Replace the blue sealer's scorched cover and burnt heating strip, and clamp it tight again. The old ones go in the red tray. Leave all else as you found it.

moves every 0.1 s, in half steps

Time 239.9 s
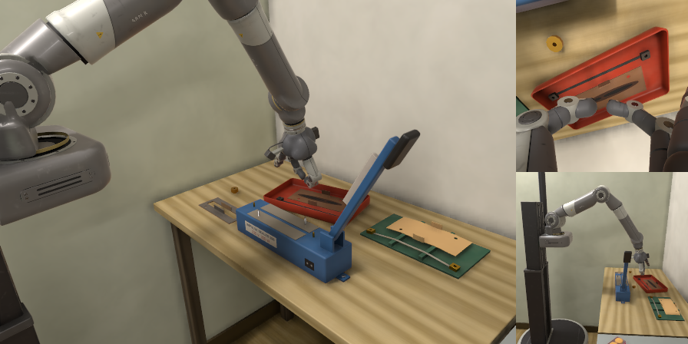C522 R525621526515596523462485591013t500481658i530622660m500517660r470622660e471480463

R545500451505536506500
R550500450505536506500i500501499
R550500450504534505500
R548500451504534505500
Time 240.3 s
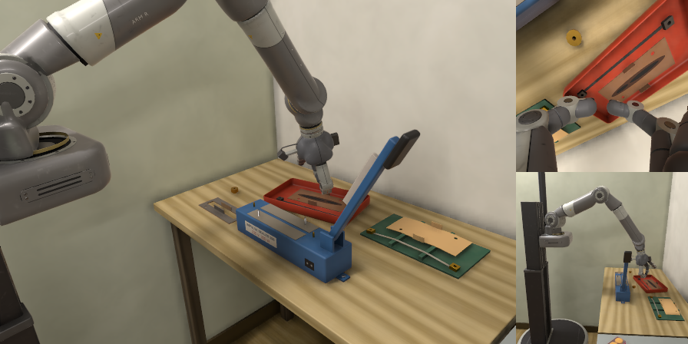C522 R536622515517596521489480597013t500481658i530625657m500517660r470625657e474481458

R548498451505536506500
R548500448505536506500
R548500448504536505500
R547500449504534505500
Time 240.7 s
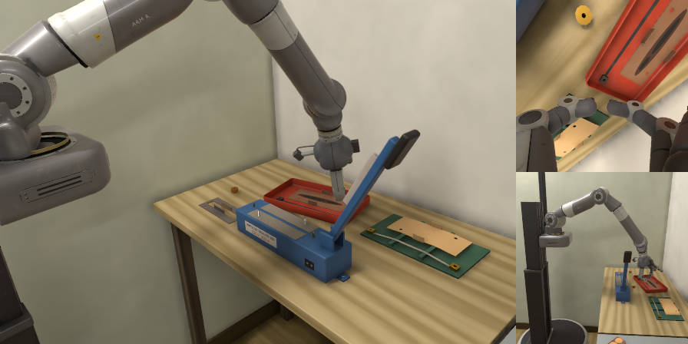C522 R547621504518596520517477596014t500480658i530625657m500517660r470625657e477483453

R546500452505534506500
R548500448505536506500e510514490
R548500448504536505500
R546500452504534505500
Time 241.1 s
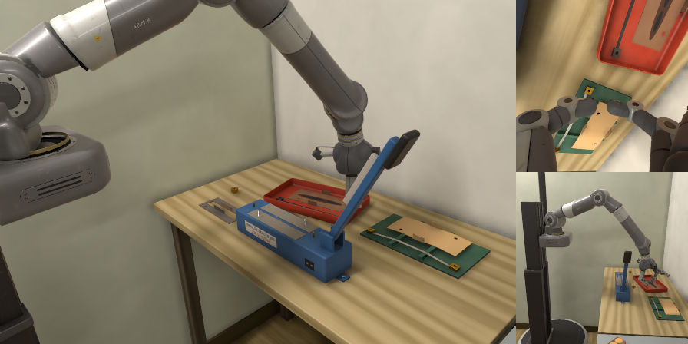C522 R556621494518597518540475588014t500480658i530625657m500517660r470625657e480487450

R548500451505536506500
R548500448505536506500
R546504452504534505500
R543512457504530505500
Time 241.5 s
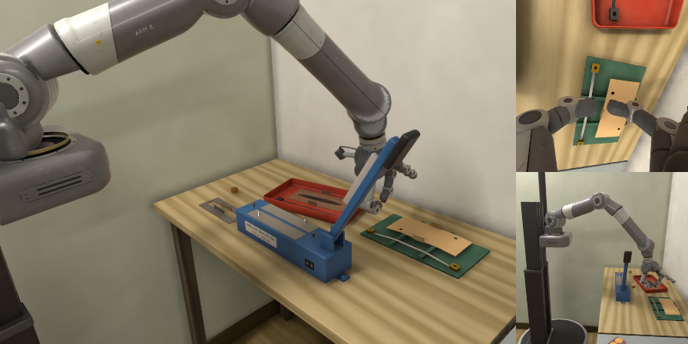C522 R568622482519597516566475571014t500480658i530625657m500517660r470625657e483492447

R533522465502526503500
R520528477501514502500
R505528496
R498518501
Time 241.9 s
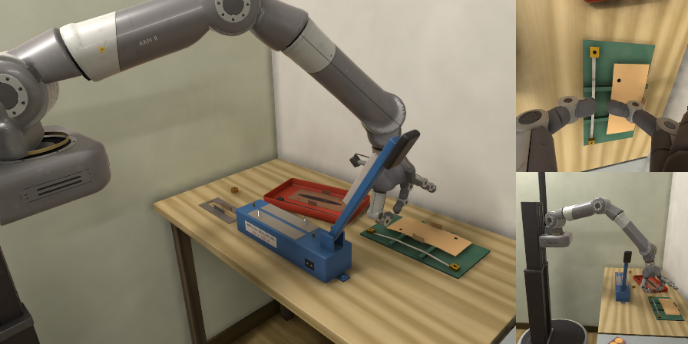C522 R573627477518597515575476562014t500480658i530625657m500517660r470625657e485499446

hold
R500500500
hold
R500502500
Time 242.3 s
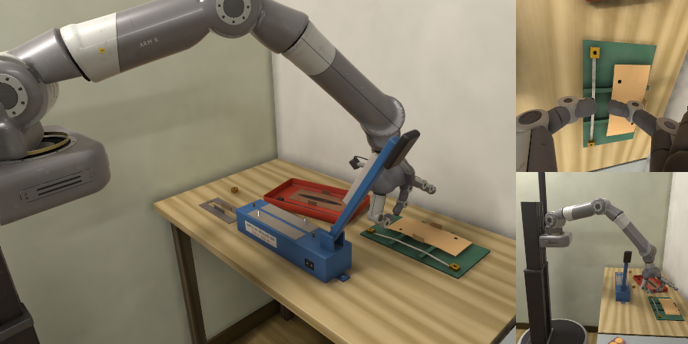C522 R573628477518597516574476562014t500480658i530625657m500517660r470625657e486500446

R502510496500502500500
R507520490502502499500
R515538481
R522548476500502497500
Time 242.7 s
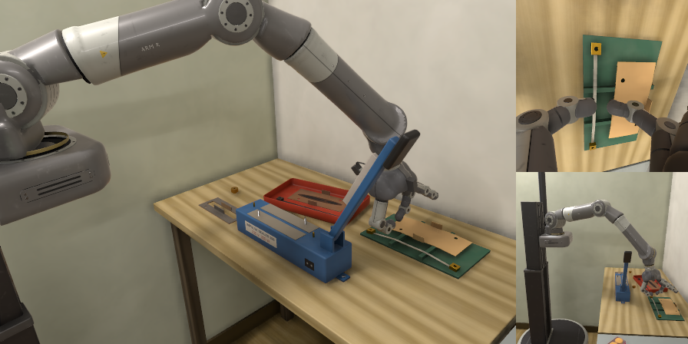C522 R574632476519597516575475562014t500480658i530625657m500517660r470625657e487504445

R515550481500502497500
R508540491
R502528496
R502518499
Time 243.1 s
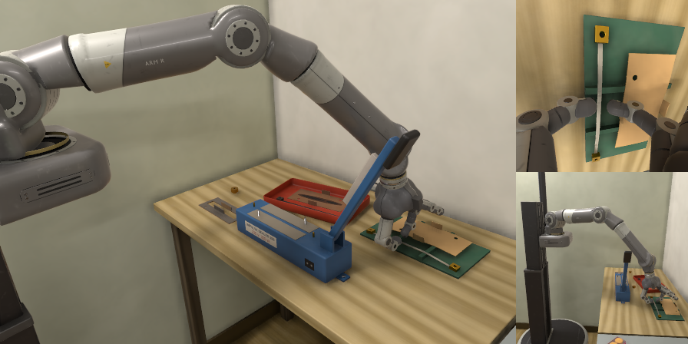C522 R577642472520597516575475561014t500480658i530625657m500517660r470625657e489513443

R500510500
R500504500
hold
Rt500505500m500496500
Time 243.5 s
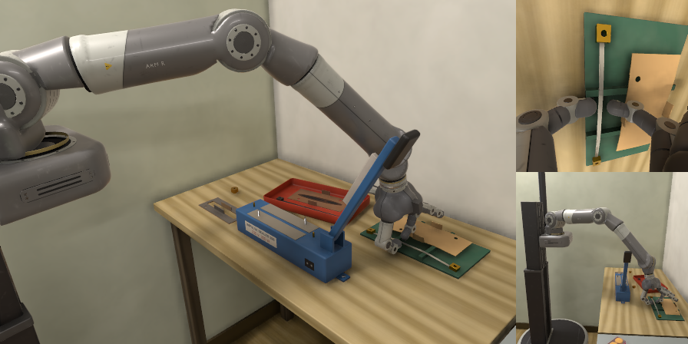C522 R577643472520597516575474561013t500480658i530625657m500517660r470625657e489514443

Rm500495500
Rt500505500
Rt500504500m500495500
Rt500504500m500495500
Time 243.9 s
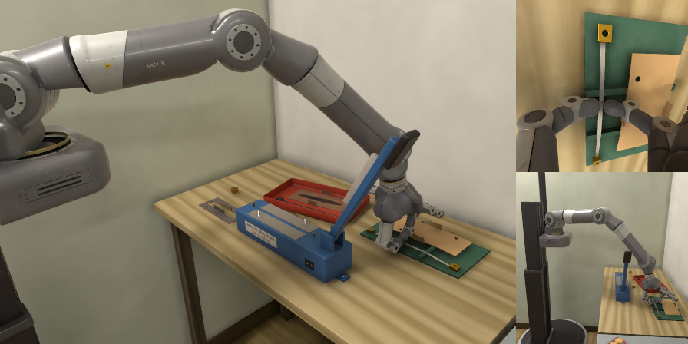C522 R577643472520597516575474561004t500485658i530625657m500512660r470625657e489514443

Rt500504500m500495500
Rt500504499m500496500
Rt500500499i500499500m500498499r500499501
Rt500501498i500496504m500496497r500496504
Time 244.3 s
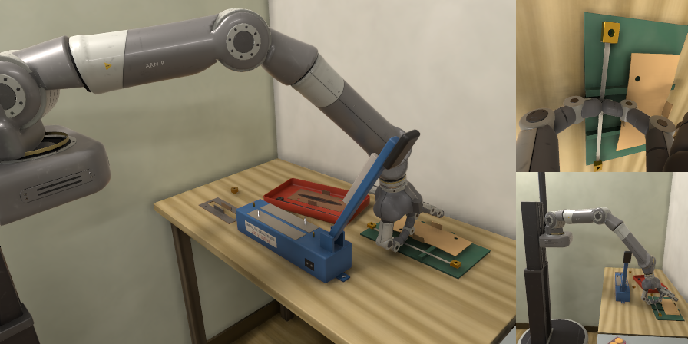C522 R577643472520597516575474561000t500488658i530624658m500509660r470625657e489514443

Rt500501498i500493506r500493506
Rt500503498i500492506m500495497r500491507
R500498500i500492506r500492507
R500490500i500492506r500495504
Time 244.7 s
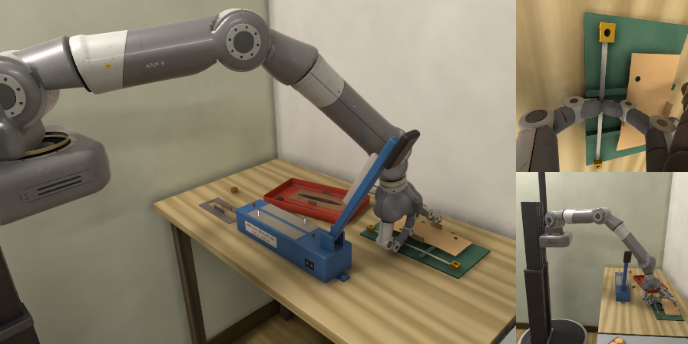C522 R577643472520597516575474561000t500488657i530615665m500508659r470613667e489514443

R500478500i500492505m500496498
R499464498i500492505r500499501
R497456500i500492505
R500458500i500492505
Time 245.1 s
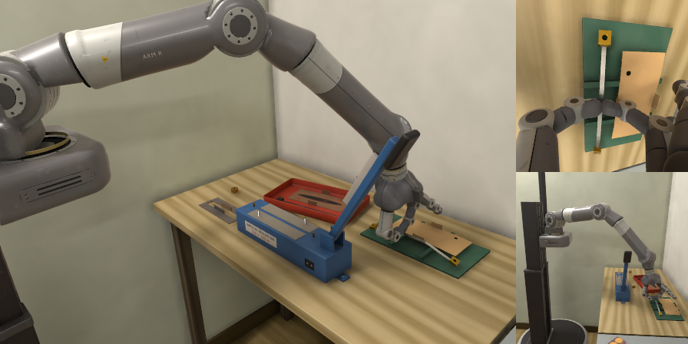C522 R577635472521597516575474561000t500488657i530606671m500508659r470611668e488507443

R500470500r500499500
R500486500
hold
Rr500495503
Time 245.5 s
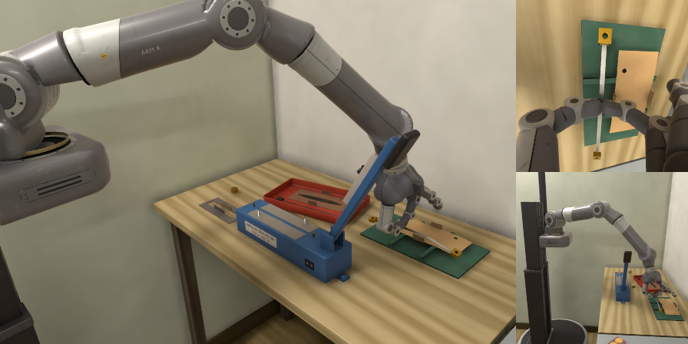C522 R577632472520597516575474561000t500488657i530601674m500508659r470610668e488504443

Ri500499500r500493504
R500496500
R500482500r500495503
R498466501r500496502
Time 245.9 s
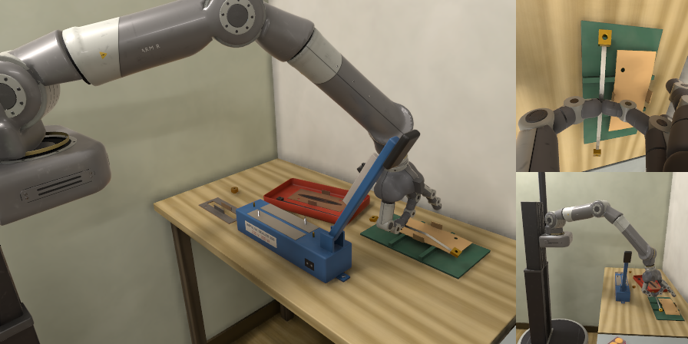C522 R577630472520597516575474561000t500488657i530600674m500508659r470603673e487503443

R494442502
R483426508500500503500
R456432518496500505500
R426452531495500506500
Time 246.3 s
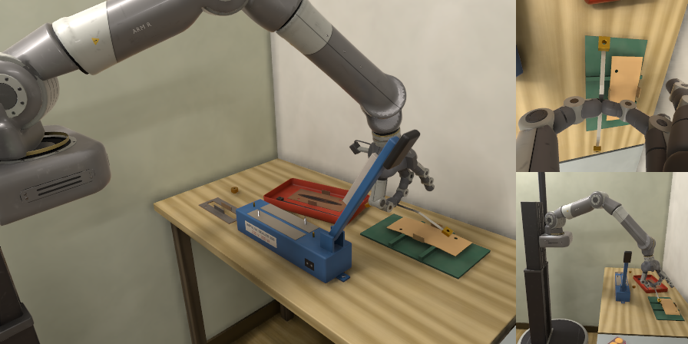C522 R570616475518597515576476561000t500488657i530600674m500508659r470600674e483490444

R407474540493500508500
R400488541493500510500
R399494539493498510500
R399494536493498510500
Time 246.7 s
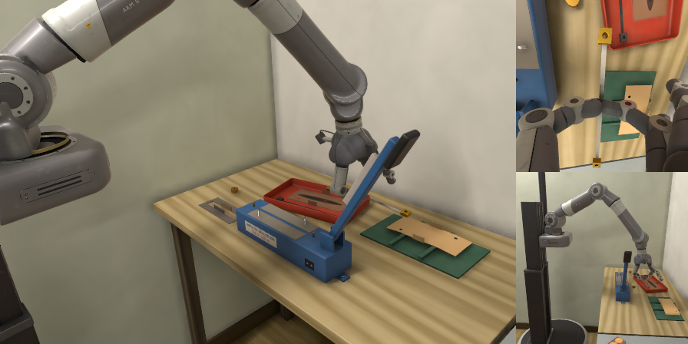C522 R549613483513599510576484562000t500488657i530600674m500508659r470600674e474477452

R396492531493500510500
R393492528493500510500
R394492525493500510500
R396494521492500509500
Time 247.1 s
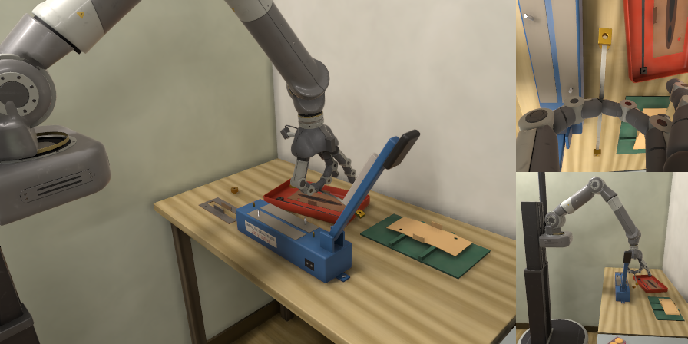C522 R528611488507600506577491563000t500488657i530600674m500508659r470600674e464467459

R397494516492498509500
R399494509493498510500
R417502493
R443512478498500504500
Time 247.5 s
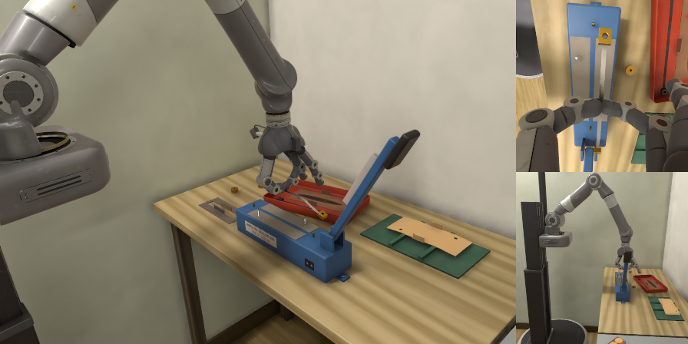C522 R505611489502600501577498564000t500488657i530600674m500508659r470600674e455460463

R471522482
R490526493
R498518501
R501506502
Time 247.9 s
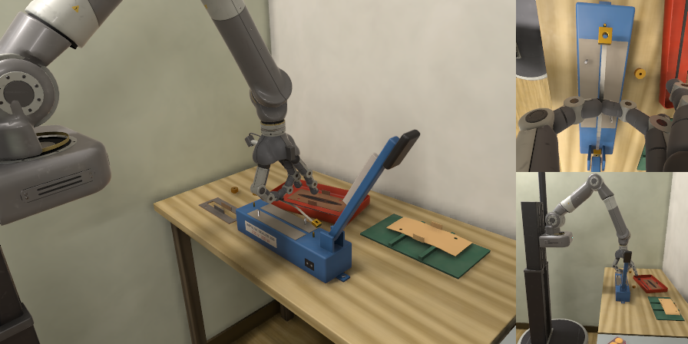C522 R503615487501600501577499564000t500488657i530600674m500508659r470600674e456461464

Rt500503498m500497499
hold
R502502499
R502512499501500502500t500502499
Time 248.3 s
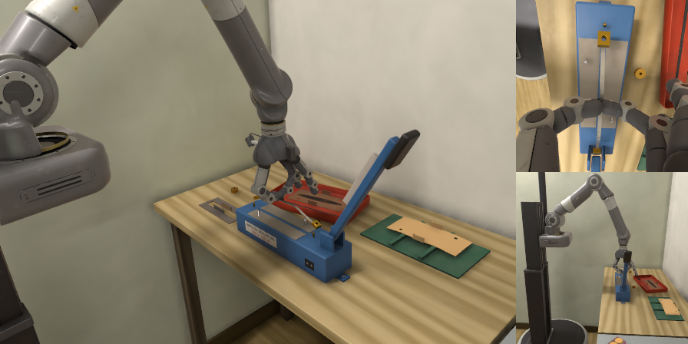C522 R503615487501600501577499564000t500488657i530600674m500508660r470600674e456462463

R500522497504500505500m500496498
R500528497512500513500
R498526501522500519500
R502518499523500517500
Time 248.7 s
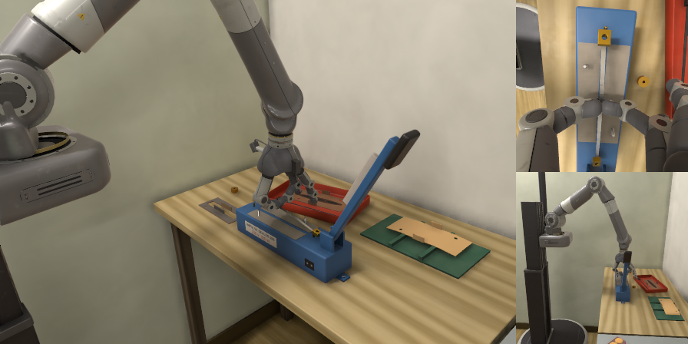C522 R503621487491599512577500564000t500488657i530600674m500508660r470600674e465467456

R500512500520500513500
R496508505513502508500
R496504508
R493502508502500503500
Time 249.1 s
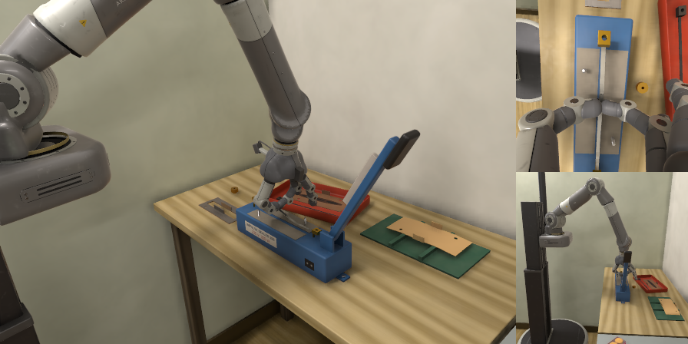C522 R502623488486597519577499563000t500488657i530600674m500508660r470600674e471470447

R493500508
R495500506500500500500
hold
R497500502
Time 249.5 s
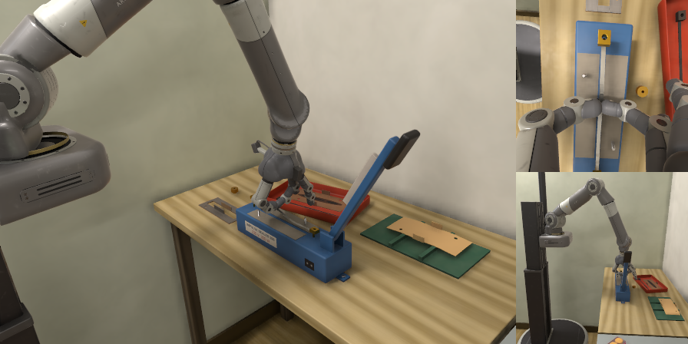C522 R501623490485597519577499564000t500488657i530600674m500508660r470600674e471470447

R498500501
hold
hold
R499500498502502496500
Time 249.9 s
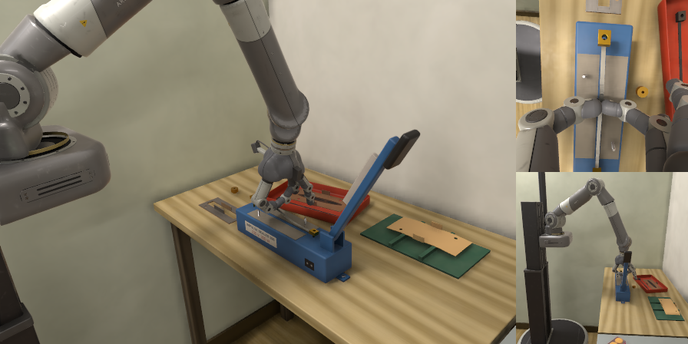C522 R501623490486597519577499563000t500488657i530600674m500508660r470600674e471470448

R499498498504502492500
hold
hold
R500500500502500499500
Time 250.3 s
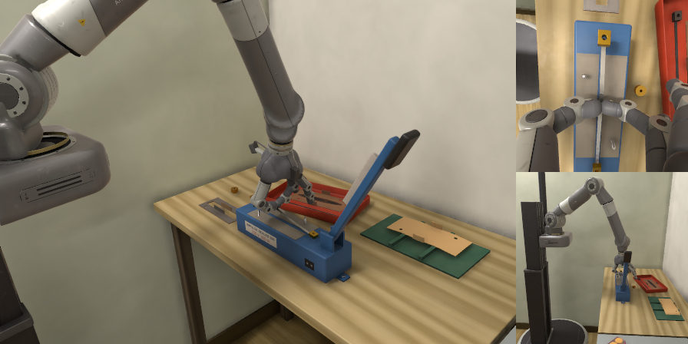C522 R501622490489597521578495563000t500488657i530600674m500508660r470600674e470469446

R500500500
hold
hold
R498506501498500501500
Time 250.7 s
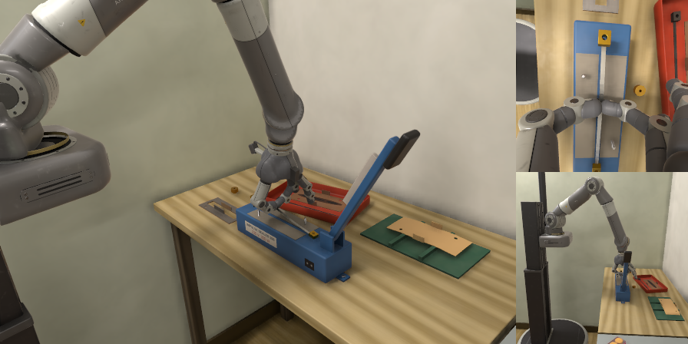C522 R501622490489597522578494563000t500488657i530600674m500508660r470600674e471469445

R498512501
R500514503496500498500
R501512502495500496500
R498512501494500495500
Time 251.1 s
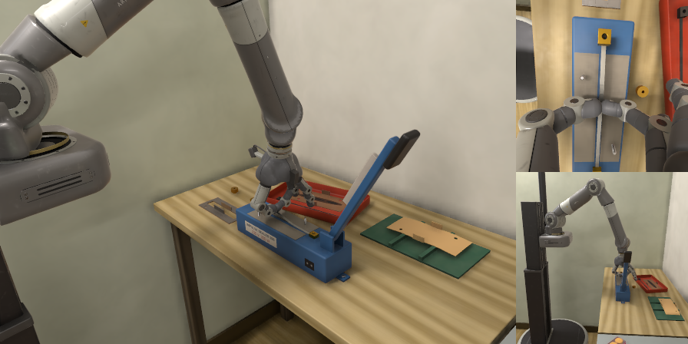C522 R501625490491598519578495563000t500488657i530600674m500508660r470600674e471470449

R498512501491500492500
R498510501488500491500
R498508504487500490500
R497508502487500490500
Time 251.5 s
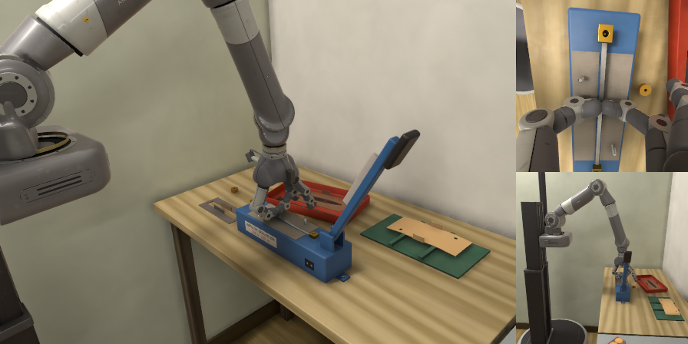C522 R500628490497599511577495563000t500488657i530600674m500508660r470600674e467470458

R498508501487500490500
R498506501487500490500
R498504501488500491500
hold
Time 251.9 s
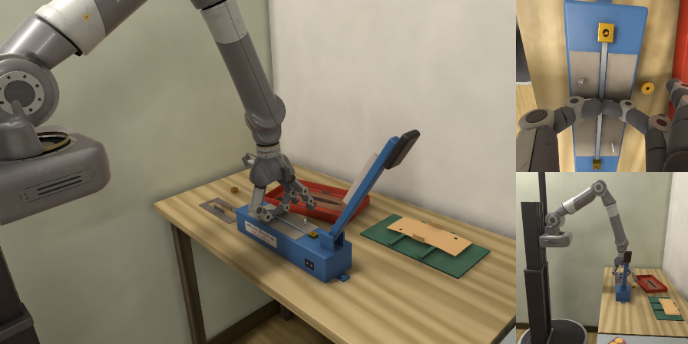C522 R500629490504600502577496564000t500488657i530600674m500508660r470600674e460470469

hold
R500500500
hold
Rm500497498
